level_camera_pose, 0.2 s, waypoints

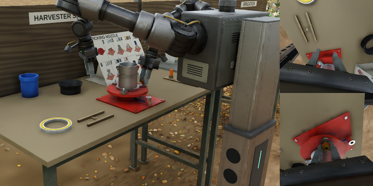R 36 469 1561, -24 95 -19, 62 0 -78, 25. L -208 391 1388, 14 99 7, -43 0 90, 42. Base. Camera 565, 1 33 95, 100 -3 0
R509617640476595481562500422025 L448598597514599507457500590042 B500500500

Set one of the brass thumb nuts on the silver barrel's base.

R509618640476595481562500422030 L448598597514599507458500591042
